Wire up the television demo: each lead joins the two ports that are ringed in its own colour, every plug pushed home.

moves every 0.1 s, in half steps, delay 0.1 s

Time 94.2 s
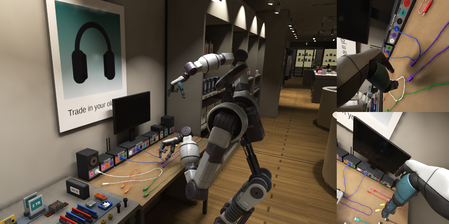C514 R518587724500600499414500551085t521486652i522629653m508555593e649512748 L495694657463577448588511454017t521468653i523416655m509446593e549718581

hold
L502514503493502504500t500498500i500502500
L503530505485502506500e521508492
L506544506482502508500t501489498i501511498m500500498e540514493
L507550508482504508500t500499500i500501500m499500500e534510487
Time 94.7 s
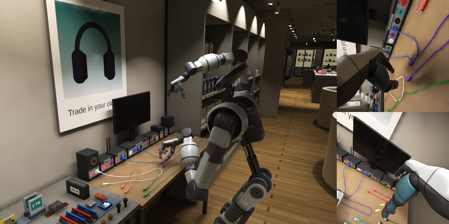C514 R518587724500600499414500551085t521486652i522629653m508555593e649512748 L495697657461573444587511453015t521466653i523417655m509446593e550718580

L506548506486504508500t500496499i500505499e518504480
L502544503t501488497i502512497m500500497e511502480
L500538500498500501500t500502500i500499500m500500501
L498532501t501494499i501506499m500500499
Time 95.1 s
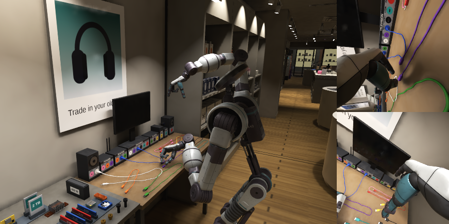C514 R518587724500600499414500551085t521486652i522629653m508555593e649512748 L496708658456565438586511450000t522457651i525428653m508446591e556720577

L500524500t499509503i498490503m500500502
L500516500m500500501
L500510500t500508502
Lt502508502
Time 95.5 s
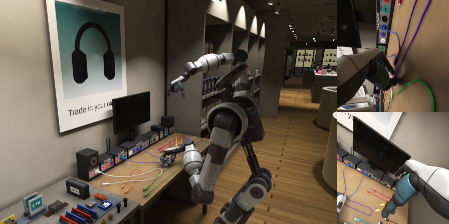C514 R518587724499600499414500551085t521486652i522629653m508555593e649512748 L496712658456565438586510450004t519458652i523422655m508446592e557720576

Lt504509502
Lt505510503
Lt506511503
Lt505505502i500503500
Lt505498501i501506500
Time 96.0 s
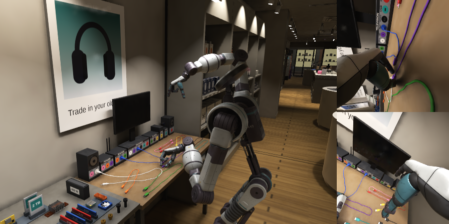C514 R518587724500600499414500551085t521486652i522629653m508555593e649512748 L496712658456565438586510450008t517461653i523420655m508446593e557720576

Lt504497501i501507500
Lt504496501i501507500
Lt504495500i501508499
Lt504494500i501509499
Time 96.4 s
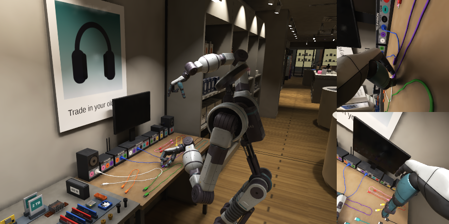C514 R518587724499600499414500551085t521486652i522629653m508555593e649512748 L496712658456565438586510450002t517458653i524425656m508446593e557720576

Lt504494500i501509499
Lt503499500
Lt504494498i502509497m500500499
Lt505488496i503515494m500500496
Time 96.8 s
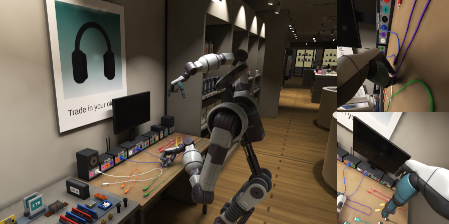C514 R518587724499600499414500551085t521486652i522629653m508555593e649512748 L496712658456565438586511450000t518456654i524428657m508446593e557720575

Lt505482494i504519492
Lt504484495m500500496
Li503520493m500500496
Lm500500496
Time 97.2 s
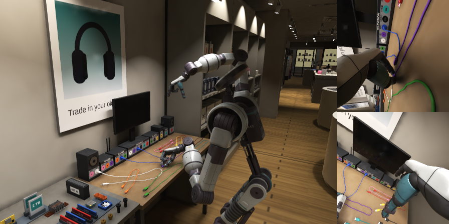C514 R518587724499600499414500551085t521486652i522629653m508555593e649512748 L495712658455565438586511450000t519454652i525428656m508446588e557720575

Lm500500496
Lm500500496
L502504499
L500488500501502497500m500500496
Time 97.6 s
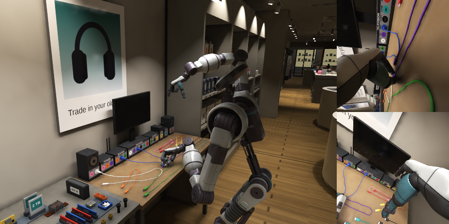C514 R518587724500600499414500551085t521486652i522629653m508555593e649512748 L496712658455565438586511450000t519454653i524428656m508445583e557720575

L497464502501506497500
L485440511500516500500t504487496i503517494m500499497e485496514
L476428519500528500500t503491498i502512496m500499498e491498512
L467438526500540500500t503493498i502511497e477492493
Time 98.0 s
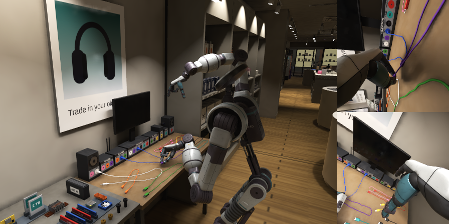C514 R518587724499600499414500551085t521486652i522629653m508555593e649512748 L493703660451565442581511443000t519455653i524429656m508445580e555720577

L459454533500550500500t503490497i502512496
L455470533500552500500t503488496i502513495
L454482532501552502500t503486496i502515495
L455488533501554502500t503484495i502516494
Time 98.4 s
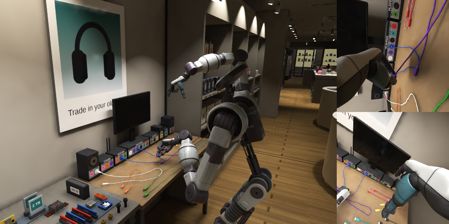C514 R518587724499600499414500551085t521486652i522629653m508555593e649512748 L483694669432565466553510416000t519456653i524430655m508444579e545716570

L456492535501554502500t504482495i503517494
L454498536503554501500
L451502536502554499500
L449504535502554499500t504484495i503518494
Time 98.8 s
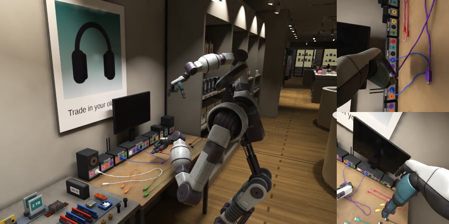C514 R518587724499600499414500551085t521486652i522629653m508555593e649512748 L474693677425565490522510403000t518455653i525429655m508444579e534710559

L445504537502554499500
L443508541502556499500
L439512543500556500500
L431518545502552499500
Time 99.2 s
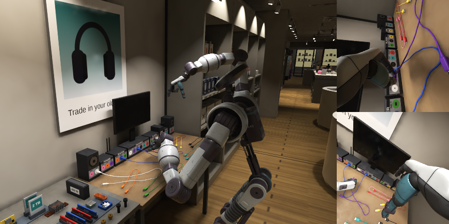C514 R518587724499600499414500551085t521486652i522629653m508555593e649512748 L461694688427565522478509403000t518455653i526430656m508444579e512691545

L428522547502548499500
L429524541501538497500
L437526535501526497500
L452526526501516497500
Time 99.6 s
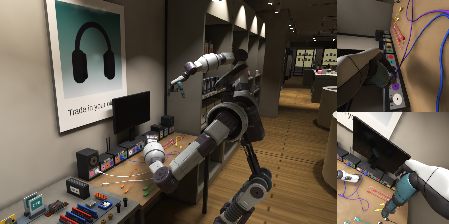C514 R518587724500600500414500551085t521486652i522629653m508555593e649512748 L449698696436565540455510411000t518455653i526430656m508444579e499677544

L468522516
L482512508500502500500t504485495i501515494
Lt504490497i501510496
L500500500t504492498i500508497
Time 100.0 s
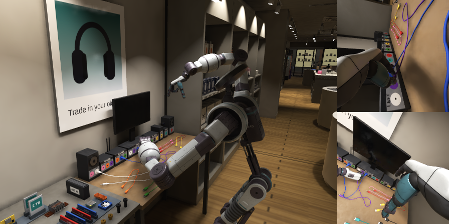C514 R518587724500600499414500551085t521486652i522629653m508555593e649512748 L442702700438565543451511414000t518455653i524429655m508444579e494673548

hold
hold
hold
hold
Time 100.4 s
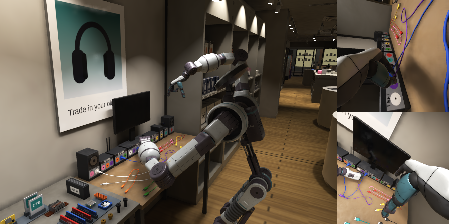C514 R518587724500600499414500551085t521486652i522629653m508555593e649512748 L443702700438565543451511414000t520456653i524429655m508444579e494673548

Lt502490497i502510497
L496502498
L494502497500498500500
L490502494i501511497
L490504494500498500500
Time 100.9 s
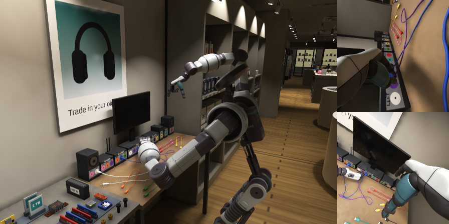C514 R518587724500600499414500551085t521486652i522629653m508555593e649512748 L442702699438565543451511413000t520456653i525429655m508444579e494673548

L492502498500498500500
hold
L497500499
L495500499
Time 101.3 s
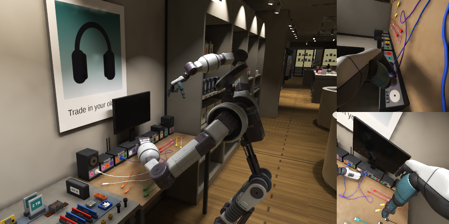C514 R518587724500600499414500551085t521486652i522629653m508555593e649512748 L440702699437565542452511413000t519456653i524429656m508444579e495673548

L496500500
L499500503
L499500503
L496500500
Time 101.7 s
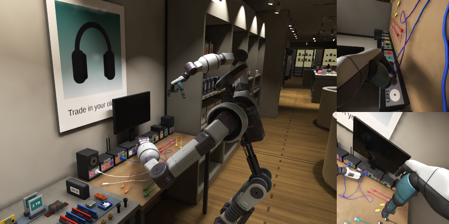C514 R518587724500600499414500551085t521486652i522629653m508555593e649512748 L440702699437565542452511413000t519456653i524429656m508444579e494673548

L496500500
L499500503
L499500503
L497500499t501490497
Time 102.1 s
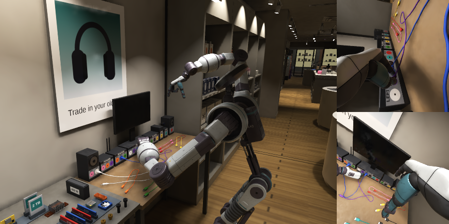C514 R518587724500600499414500551085t521486652i522629653m508555593e649512748 L439702699437565542452511413000t520456653i524429656m508444579e494673549

L497500502
L498500504
L498500504
L496500500t501489497i502512496
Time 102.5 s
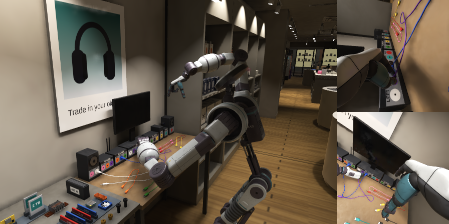C514 R518587724500600499414500551085t521486652i522629653m508555593e649512748 L439702699437565542452511413000t519456653i524429656m508444579e494673549

L494500501t502486496i503514495
L496500505t502484495i503516494
L497502506t502482494i503518493
L493502504t503480493i503519492
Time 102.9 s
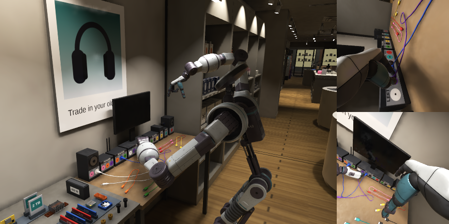C514 R518587724499600499414500551085t521486652i522629653m508555593e649512748 L438702700437565542453511413000t519456653i525430655m508444579e494672550

L491502505500502500500t503479493i503520492
L491502505t503480493
L491502505
L498502501
